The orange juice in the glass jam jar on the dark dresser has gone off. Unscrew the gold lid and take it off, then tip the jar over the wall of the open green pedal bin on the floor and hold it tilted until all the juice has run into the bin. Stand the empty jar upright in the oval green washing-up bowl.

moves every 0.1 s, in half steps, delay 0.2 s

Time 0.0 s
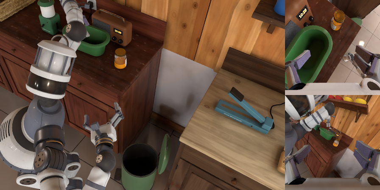C550 R467721412484507598591463518120e448743300 L432733553542590490508486401120e432691497

hold
R504502510501500501500 L506500500506510500500
R513506524503502503500 L514502497513526502500
R524512544506504506500 L527504496521548502500
R533516563506506509500 L537506495531566503500
R539520574507508510500 L544508493535580502500e513500476
R542522577507508510500 L547508493537584503500e513502476
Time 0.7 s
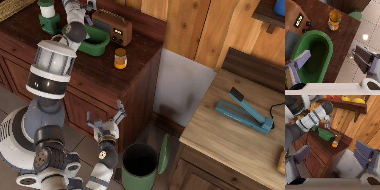C550 R470722418485504599592465516120e451741302 L436734553539591490486496401120e433690495

R542526577506510511500 L545508495534586503500e510502479
R540526578504510510500 L544508493532586505500e507500479
R539526580504512510500 L542508492531588503500e507500482
R539528580504512510500 L542510492530588504500e511504483
R539530577503512511500 L542512492527588504500e521514487
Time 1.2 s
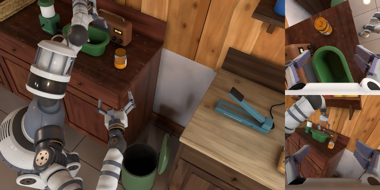C550 R480728437491499600596473509120e468735313 L447736551530595493424520438120e435690489

R538530575501512510500 L541512493527588504500e521514490
R536530577500512511500 L541512493524588504500e516510490
R533532577500512511500 L540510492523588506500e507504490
R532534578497514511500 L540512492521590507500e504502493
R532536578497514511500 L540514492518592507500e506504494
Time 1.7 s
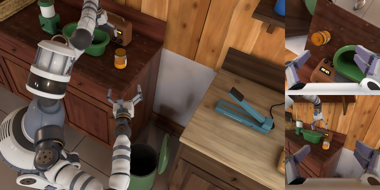C550 R489735456500497600598481500120e483739329 L457738549521598495403522512120e439693486

R532536578496514510500 L538512490518592507500e504502496
R530538577494512511500 L537514492515590507500e506504497
R528540577494512511500 L538514490513592507500e506506500
R526540578491512511500 L537514492511592509500
R523544578491514511500 L537516492511592509500
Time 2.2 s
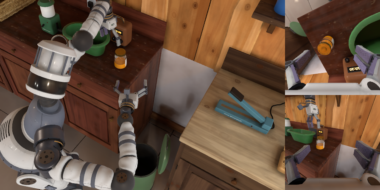C550 R496743473509501600599489491120e492742348 L466741547512599497434510574120e441694484

R523542578489514511500 L535516490508592509500
R521540569490512510500 L531514492506582509500
R515532558491508508500 L526512495504568507500e508510506
R510524541493506507500 L518510496503550506500
R507516527 L511506494501534504500
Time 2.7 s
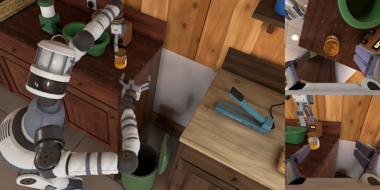C550 R502754494518510598598498482120e494743368 L475745545502600499510501599120e442695486

R506508514496504501500 L506502497500518500500
hold
hold
hold
L501508499500500500468
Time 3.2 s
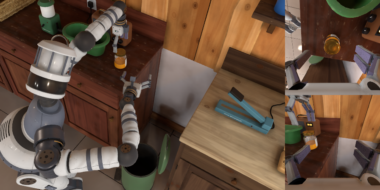C550 R503757498520514597598500480120e494741375 L477747544500600500531500595120e443696487

L503516497
L506528497
L506538497
L506542497
L504536499
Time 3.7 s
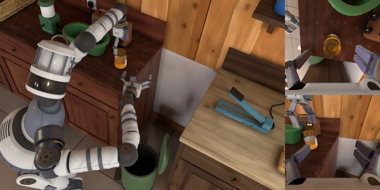C550 R503757498520514597598500479120e494741375 L478749544500600500531500595120e443696486

L503522500
L500514500
hold
hold
hold
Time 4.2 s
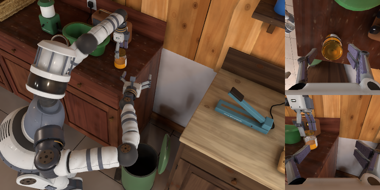C550 R503757498520514597598500479120e494741375 L478757544500600500531500595088e445698485

L500500500500500500460
L500500500500500500460
L500500500500500500460
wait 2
L500500500500500500460
L500500500500500500490
L500500500500500500490
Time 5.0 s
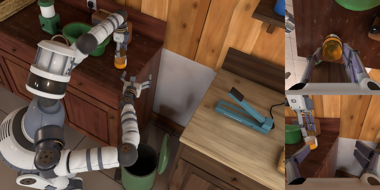C550 R503757498520514597598500479120e494741375 L478757544500600500531500595059e445698485

L500500500501500501490
hold
hold
hold
hold
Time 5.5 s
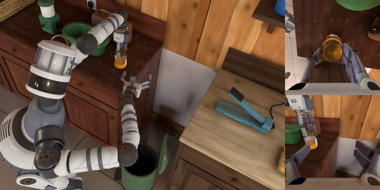C550 R503757498520514597598500479120e494741375 L478757544500600500531500595059e445698485

L500500500
hold
hold
L501486499500514500500
L504474496500530500500
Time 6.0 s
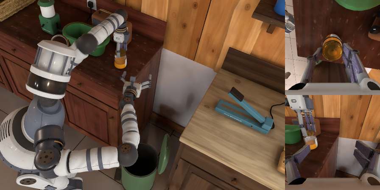C550 R503757498520514597598500479120e494741375 L478757544500600500531500595059e445698485

L514468492500550500500e490492504
L520470486500566500500e494496503
L530480482500576500500
L534488478500578500500
R501502504 L537496475499576499500
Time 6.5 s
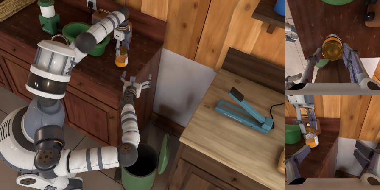C550 R503757498520514597598500479120e494741375 L481752542499600500558500581059e444697486

R501506510500500500482 L540498472499576499500
R504512518 L544500471500576497500
R504518527 L548502469501576499500e511510503
R508524534 L550502468500576500500e516516504
R508526540 L553504465500578500500e518520507
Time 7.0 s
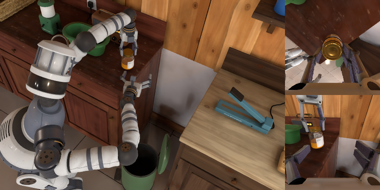C550 R503758500520514597598500480120e494742377 L490751536500600500596500528059e443697487

R508526542 L553504465499578499500e518522510
R507524541 L553506465499576499500
R508520537 L544502471499564499500
R508516531 L536502476499552499500
R504510521 L523500486499536499500
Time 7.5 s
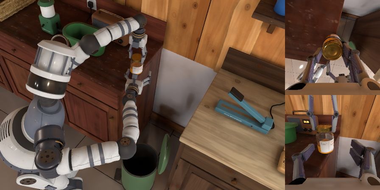C550 R505763509520514597598500480102e492748387 L501752528499600500595501470059e448702489

R501506513 L513498490500522500500
L504500496500510500500
L503498497
R500500500 L500498500
hold
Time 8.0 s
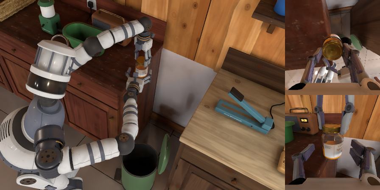C550 R506766515520514597598500480102e491750392 L508753524500600500579500438059e450706491

hold
R501500507500500500488
R504502516
R505504528
R507506538
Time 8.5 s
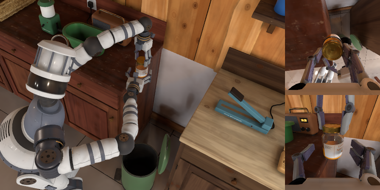C550 R507766515520514597598500479102e490750393 L508753524500600500579500438059e450706491

R508504542
R507504538
R505504526
R503502514
hold
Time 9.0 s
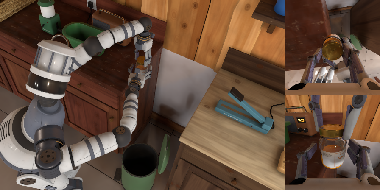C550 R508767523520514597598500480090e486751402 L508753524500600500579500438059e450706491

R500500503
hold
R500500500500500500460
R500500500500500500460
R500500500500500500460
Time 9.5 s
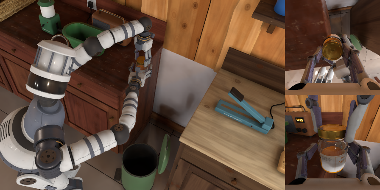C550 R509768526520514597598500480090e485751404 L508753524500600500579500438059e450706491

R500500500
R500500500500500500460
R499498499500500500490
R499498499500500500490
R499500499501500501490
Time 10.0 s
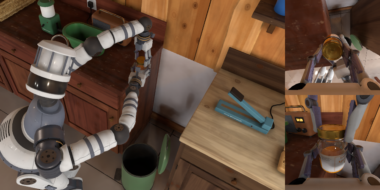C550 R509768526520514597598500480070e485751404 L508753524500600500579500438059e451706491

R500500500
hold
R500498500500500500500
hold
hold
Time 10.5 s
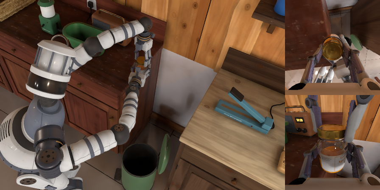C550 R509768526520514597598500479070e485751404 L508753524499600500579501438059e451706491

hold
L500498500499486499500
L500498500500466497500
R500500500 L501498499500438497500
L501500499501416499500
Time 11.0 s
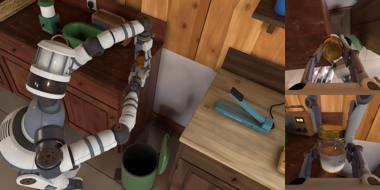C550 R509768526519514597598500480070e485751404 L508753524499600500580501440059e451706491

L501498501500398500500
L501498501499386499500
L500498500501382499500e507504487
L500500500501382499500
L500500500500384500500
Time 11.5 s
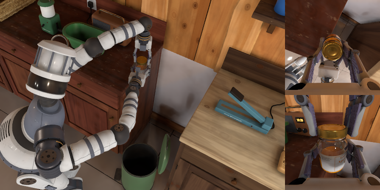C550 R509768526520514597598499480070e485751404 L508753524500600499600500505059e451707490

L500500500500382500500
L499500501501382501500
L499500499501384501500e509508486
L499500499501384501500
L499500499501384501500
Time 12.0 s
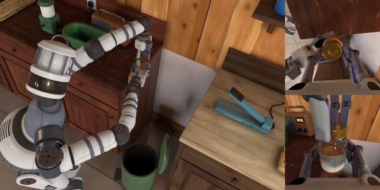C550 R509768526520513597598500480070e485752404 L508753524501600499550500587059e452708488

L499500499500384503500
L499500499500384503500
L499500499500384503500
L497500497500382503500
L497502497500382503500e509512492
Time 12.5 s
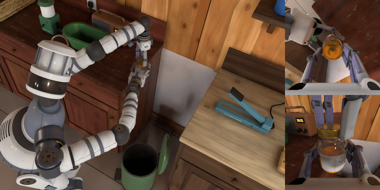C550 R509768526520513597598500480070e485752404 L509753524501600500455501589059e454710487

L497502497499384501500
L497502497499384501500
L497500497497382503500
L499502496497382503500
L499502499497384503500
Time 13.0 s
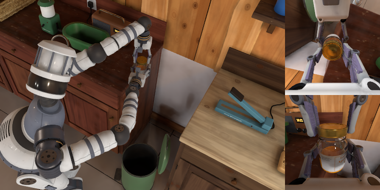C550 R509768526520514597598501480070e485752404 L509753524502600500402501521059e455711485

L499502496497384503500
L497500497497382500500e510510499
L499502496497382500500
L500502497497386500500
L501502499497402500500
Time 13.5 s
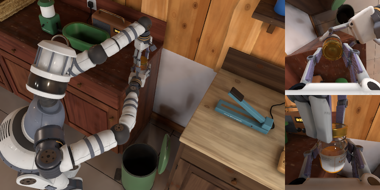C550 R509768526520515597598500479070e485751404 L508752524501600501436501423059e456712484

L500500500499422501500
L499496499499454501500
L499492499
L501486499
L501482499
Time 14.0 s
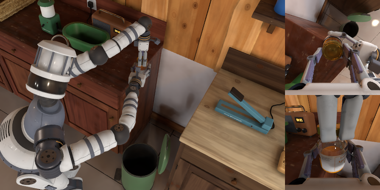C550 R509768526520514597598500479070e485751404 L508752524500600500505500400059e457714485

L500488500
hold
hold
hold
L500496500
